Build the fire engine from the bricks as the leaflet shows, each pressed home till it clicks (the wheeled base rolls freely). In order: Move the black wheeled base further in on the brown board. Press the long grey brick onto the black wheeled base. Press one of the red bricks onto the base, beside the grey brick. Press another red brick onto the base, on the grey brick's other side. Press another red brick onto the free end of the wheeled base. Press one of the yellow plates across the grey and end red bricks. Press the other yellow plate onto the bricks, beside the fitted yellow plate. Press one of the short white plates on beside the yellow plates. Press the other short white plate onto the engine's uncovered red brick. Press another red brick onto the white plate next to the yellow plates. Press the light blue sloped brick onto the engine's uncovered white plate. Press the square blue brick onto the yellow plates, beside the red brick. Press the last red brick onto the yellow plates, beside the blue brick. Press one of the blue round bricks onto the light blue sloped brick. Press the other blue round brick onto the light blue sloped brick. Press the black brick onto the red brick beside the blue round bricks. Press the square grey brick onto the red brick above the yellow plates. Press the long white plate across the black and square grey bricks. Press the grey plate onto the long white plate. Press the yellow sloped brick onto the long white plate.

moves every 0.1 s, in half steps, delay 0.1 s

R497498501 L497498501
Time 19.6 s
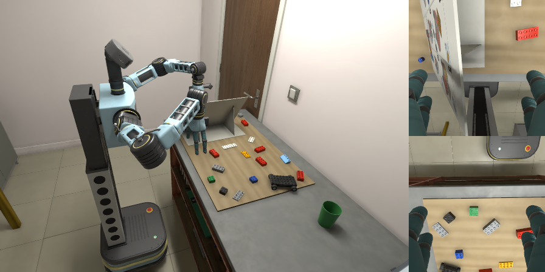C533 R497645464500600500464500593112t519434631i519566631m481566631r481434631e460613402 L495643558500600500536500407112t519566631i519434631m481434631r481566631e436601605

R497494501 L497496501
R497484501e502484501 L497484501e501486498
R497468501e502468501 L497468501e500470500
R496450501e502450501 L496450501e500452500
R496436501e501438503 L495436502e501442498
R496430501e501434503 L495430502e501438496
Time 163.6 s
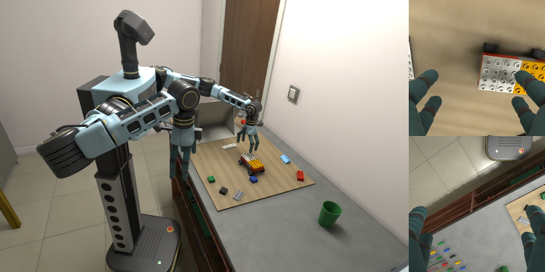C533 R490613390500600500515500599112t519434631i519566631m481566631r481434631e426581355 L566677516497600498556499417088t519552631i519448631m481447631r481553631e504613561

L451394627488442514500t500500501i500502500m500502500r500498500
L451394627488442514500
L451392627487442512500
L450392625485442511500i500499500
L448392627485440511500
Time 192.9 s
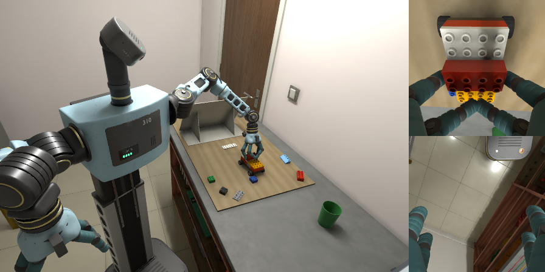C533 R441613309500600500566500575112t519434631i519566631m481566631r481434631e368581313 L575687498514593466591502541056t518534630i519461631m481495625r481506625e505591523

L498504501
hold
hold
hold
hold
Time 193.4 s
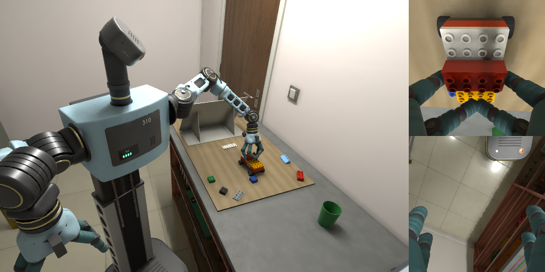C533 R441613309500600500566500575112t519434631i519566631m481566631r481434631e368581313 L575687498514593466591502541056t518534630i519461631m481495625r481506625e505591523

L498502500t500484497i500526495m500509495r500491495
L498498501t501500500i500501500m500501500r500501500
L498496501t500502500i500498500m500498500r500502500
L498490501t500504500i500496500m500496500r500504500
L498470500t500510500i500490500m500482503r500517503e482494506
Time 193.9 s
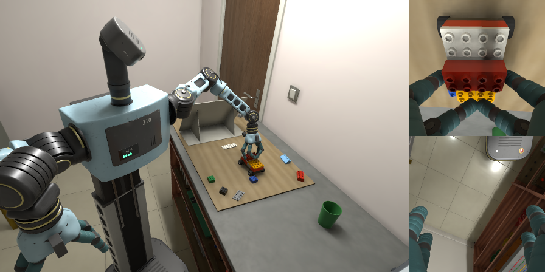C533 R441613309500600500566500575112t519434631i519566631m481566631r481434631e368581313 L575687498514593466591502541060t519536630i519459631m481494625r481508625e505591523

L498450500t500513500i500488500m500471505r500528505e478488507
L498454500t500507501i500493500m500471505r500528505e478490507
L498470501t500498501i500501500m500478503r500521503
Li500507500r500512501
Li500508500m500493500
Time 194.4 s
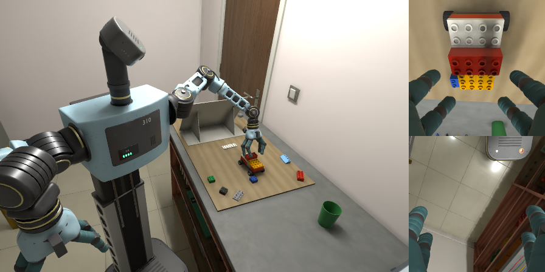C533 R441613309500600500566500575112t519434631i519566631m481566631r481434631e368581313 L575680498514593466591502541080t519546631i519450631m481465630r481535630e502590524

Li500506500
Lm500498500r500502500
hold
hold
L496498499500500498500t500488500i500512500m500513500r500487500
L496498499503498497500
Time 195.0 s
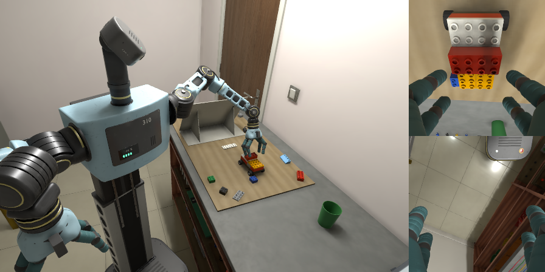C533 R441613309500600500566500575112t519434631i519566631m481566631r481434631e368581313 L575680498514593466591502541068t519542631i519457631m481458631r481541631e502590524

L496498501t500488500i500512500m500512500
Lt500495500i500511500r500495500
Lt500495500i500505500m500505500r500495500
L496500499t500495500i500505500m500505500
Lt500498500i500501500m500501500r500499500
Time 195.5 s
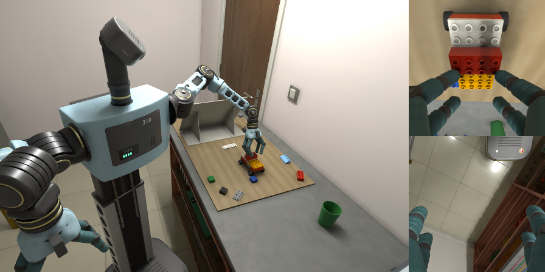C533 R441613309500600500566500575112t519434631i519566631m481566631r481434631e368581313 L575680498515593467591500542040t519529631i519472631m481471631r481529631e501589524

L496500501t500493498i500511498m500509498r500491498
L496500501t500499500i500502500m500502500r500498500
L496500501t500494499i500507499m500507499r500493499
L496506501t500502501i500498501m500498501r500502501
L496510501
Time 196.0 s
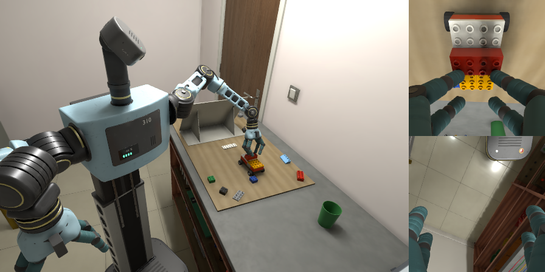C533 R441613309500600500566500575112t519434631i519566631m481566631r481434631e368581313 L574680498515593467591500542029t519523631i519478631m481478630r481523630e501589525

L498516500
L500520500i500498500
L502524499i500498500
L502528500
L502526500i500497501
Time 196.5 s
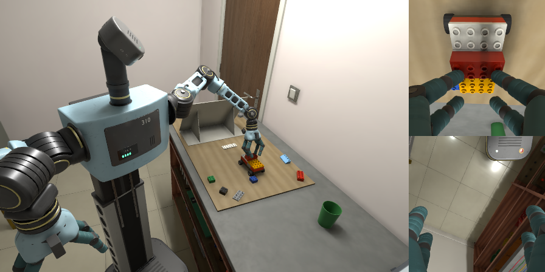C533 R440613308500600500566500575112t519434631i519566631m481566631r481434631e368581313 L574682498516593467591500542030t518524631i519477630m481476631r481524631e502590524

hold
L501518502
L500510502i500496502
L499504504
L500500502t501501501
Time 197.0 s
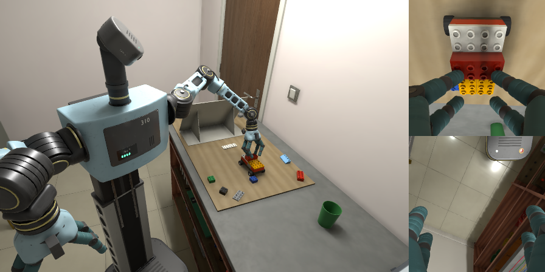C533 R440613308500600500566500575112t519434631i519566631m481566631r481434631e368581313 L574682498516593468590499543031t518524631i519477630m481476631r481524631e503590524

L498494501i500495502
L498492501
L498490501
Li500501500
hold
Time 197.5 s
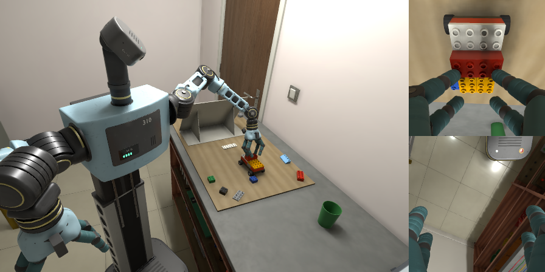C533 R441613309500600500566500575112t519434631i519566631m481566631r481434631e368581313 L574681498515593467591500542036t519525632i519473632m481476631r481524631e502589524

Li500503499
L498500500t499500499
hold
L498498500t500505500i500495500m500494500r500506500
L498486500t500517500i500483500m500482500r500518500
L498474500t500525500i500474500m500474500r500526500
L496474501t500521500
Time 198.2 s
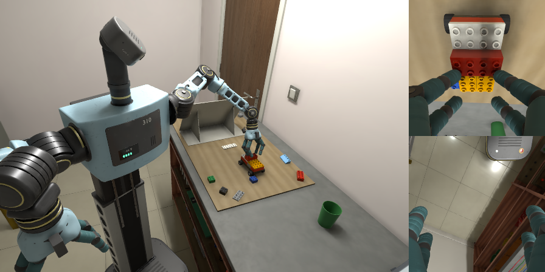C533 R441613309500600500566500575112t519434631i519566631m481566631r481434631e368581313 L574680498515593467591500542042t519530631i519471631m481471631r481529631e501589524

hold
L498492501
hold
hold
hold
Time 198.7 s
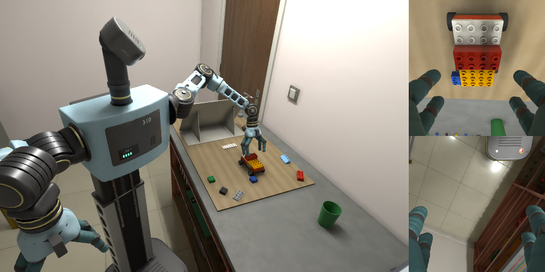C533 R441613309500600500566500575112t519434631i519566631m481566631r481434631e368581313 L574677498515593467591500542085t519551631i519450631m481450631r481550631e500588525

B499501500
B495508502
B487521506
B480532510
B477536511
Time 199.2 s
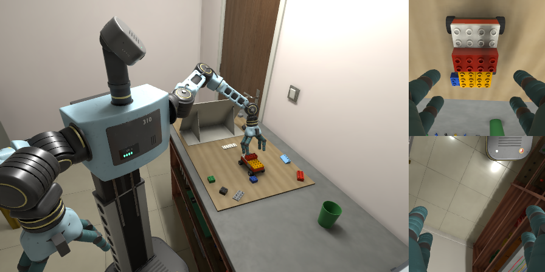C533 R442614309500600501566500575112t519434631i519566631m481566631r481434631e370581317 L574677500515593468591500542085t519551631i519449631m481450631r481551631e500588529

B480531509
B488519506
hold
hold
hold
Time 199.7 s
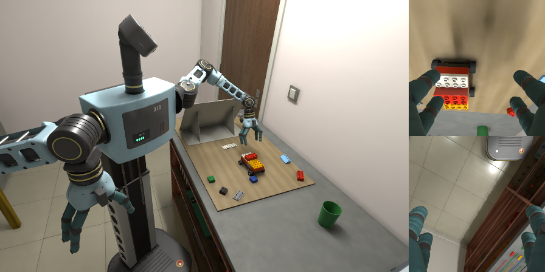C533 R448612331500600499564501577112t519434631i519566631m481566631r481434631e375581330 L575678525516593467589501545085t519551631i519449631m481450631r481551631e499587546

hold
hold
hold
hold
hold
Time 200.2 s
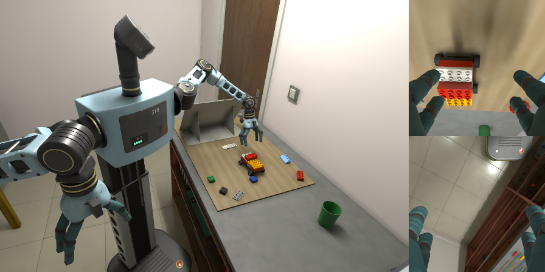C533 R448613328500600500564500577112t519434631i519566631m481566631r481434631e375581329 L574677521516593468589500545085t519551631i519449631m481449631r481551631e499588545

hold
L525502493499484498500
L557510496495466496500
L597520497490440493500
L622526496488422490500
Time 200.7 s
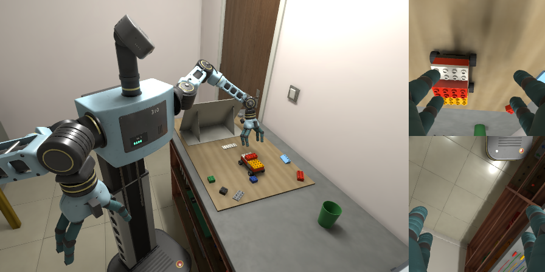C533 R448613327500600500564500577112t519434631i519566631m481566631r481434631e375581330 L577678521519593468586500551085t519551631i519449631m481449631r481551631e502588545

L640528491487408486500
L649528489490404485500
L654528487491402481500
L652530486494400479500
L642534485496400478500
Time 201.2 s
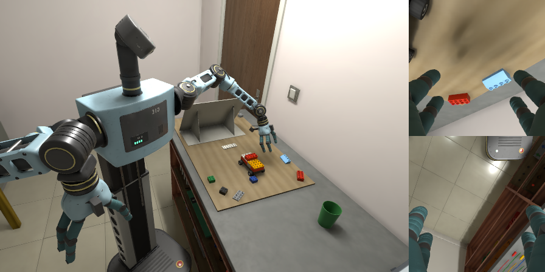C533 R448613328500600500564500577112t519434631i519566631m481566631r481434631e375581330 L604683520541589479545500589085t519551631i519449631m481449631r481551631e518592538

L627536487496402478500
L601536488498412479500
L573534492501428482500
L543524494502452486500
L521512498
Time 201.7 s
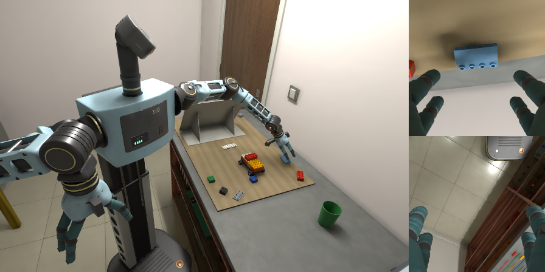C533 R448613328500600500564500577112t519434631i519566631m481566631r481434631e375581330 L627690519555583505490500600085t519551631i519449631m481449631r481551631e534603524

hold
hold
hold
hold
hold
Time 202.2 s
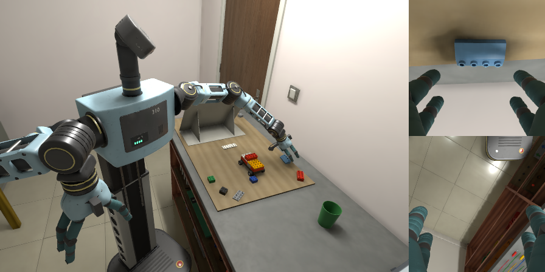C533 R448613328500600500564500577112t519434631i519566631m481566631r481434631e375581330 L631692518557581515475500597085t519551631i519449631m481449631r481551631e536606521

hold
L497506503t500496500i500505500m500505500r500495500
L498514508
L498528508499500502500t500496500m500505500r500495500
L498538508i500503500m500504500r500496500e511516476
L498538501t500490500i500515500m500515500r500485500
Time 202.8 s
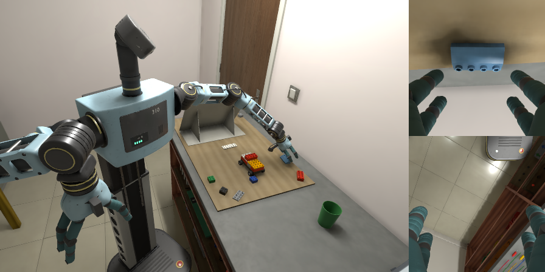C533 R448613328500600500564500577112t519434631i519566631m481566631r481434631e375581330 L632694519557581515475500597078t519547631i519453631m481453631r481547631e537607520

L498530501t500497500i500505500m500505500r500494500
L498518499t500490500i500514500m500513500r500486500
Lt500504500i500494500m500493500r500507500
Lm500493500
Li500491500
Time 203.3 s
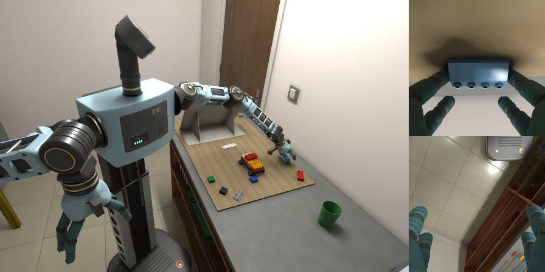C533 R448613328500600500564500577112t519434631i519566631m481566631r481434631e375581330 L632700519556581515475500597064t519542632i519461632m481462631r481538631e539610517

Li500495500r500505500
Li500498500
Lt500495500i500505500m500506500r500494500
Lt500489500i500510500m500512500r500489500
L496498499501500498500t500489500i500510500r500489500
Lt500489500i500511500m500512500r500488500
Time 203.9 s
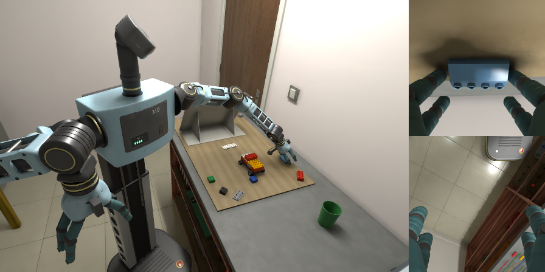C533 R448613328500600500564500577112t519434631i519566631m481566631r481434631e375581330 L632700519556581515475500597070t519543631i519457632m481458631r481543631e539610516

Lt500501500i500499500m500512500r500488500
Lm500512500r500488500
Lt500500499
Lt500487498i500517498m500513496r500487496
Lt500476495i500534492m500525489r500474489
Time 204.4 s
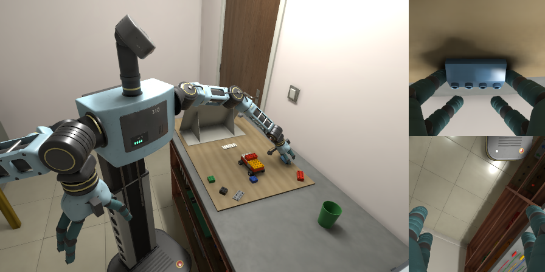C533 R448613328500600500564500577112t519434631i519566631m481566631r481434631e375581330 L631700519557581515475500597062t519538632i519459632m481475631r481526632e538610517

L498490501t500470491i500545484m500534481r500466481
L498480501i500545484m500526485r500474485
L498464499t500468490i500548481m500518489r500482489
L496448499500502500500i500549481r500483490
L492430500500514500500i500548482
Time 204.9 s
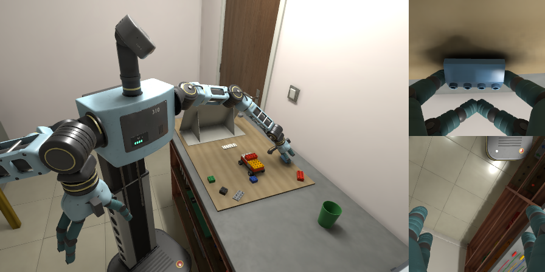C533 R448613328500600500564500577112t519434631i519566631m481566631r481434631e375581330 L632698519557581515475500597056t519534630i519461631m481495624r481505624e538609518

L482416499500530500500
L454406495500550500500
L422404488500566500500
L387424479500578500500
L362450474498584499500
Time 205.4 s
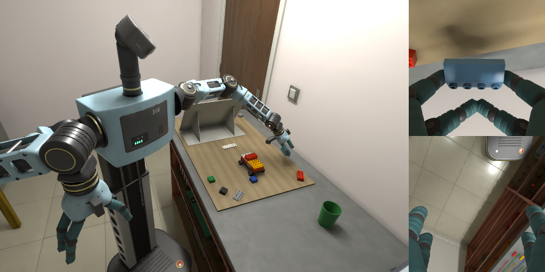C533 R448613328500600500564500577112t519434631i519566631m481566631r481434631e375581330 L627683518558581503495499600056t519533630i519461631m481495624r481506624e530599529

L346476470498586499500e389458567
L340488470498586499500e384484560
L339496467498584499500e378510554
L340500464498586501500e376526545
L350504464498586501500
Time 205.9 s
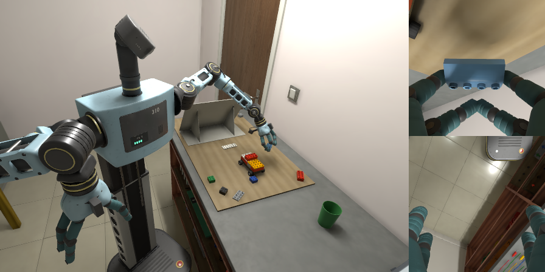C533 R448613328500600500564500577112t519434631i519566631m481566631r481434631e375580330 L602677514553581475544499590056t519533630i519461631m481495624r481506624e508590543

L366506467498586501500
L391510472498576501500
L416512480498562501500
L448510487498542501500
L471508493
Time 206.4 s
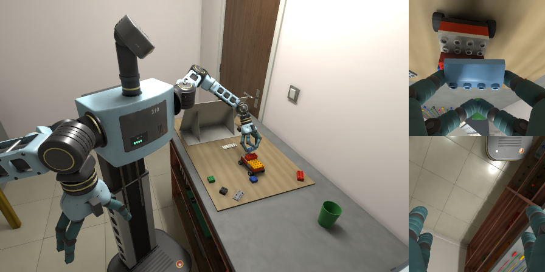C533 R448613328500600500564500577112t519434631i519566631m481566631r481434631e375581330 L574678507531581450586499551056t519533630i519461631m481495624r481506624e492596547

hold
hold
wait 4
L499500502
hold
hold
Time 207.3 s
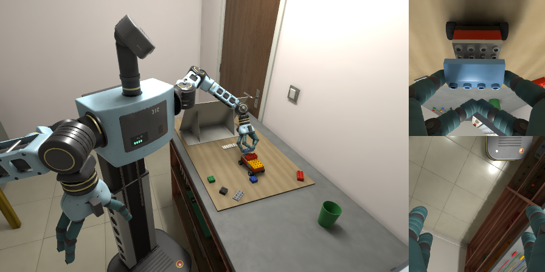C533 R448613328500600500564500577112t519434631i519566631m481566631r481434631e375581330 L570679506525581447591500542056t519533630i519461631m481495624r481506624e491597547

L498500501
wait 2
L501510498499502502500
L505520497497504503500
L505528497
L504528499
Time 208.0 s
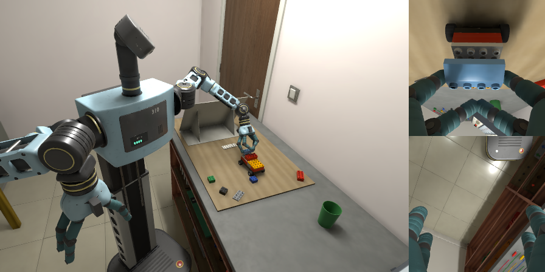C533 R448613328500600500564500577112t519434631i519566631m481566631r481434631e375581330 L570680506524581446591501542056t519533630i519461631m481495624r481506624e492598547

L501522498
L501516498
L499508498e502512499
L498506499
L498510499
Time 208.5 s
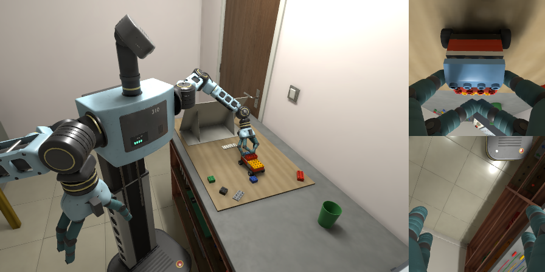C533 R448613328500600500564500577112t519434631i519566631m481566631r481434631e375581330 L571685505523581445591502540056t519533630i519461631m481495624r481506624e495600547

L500516500
L501524498
L502528499
L502528499
hold
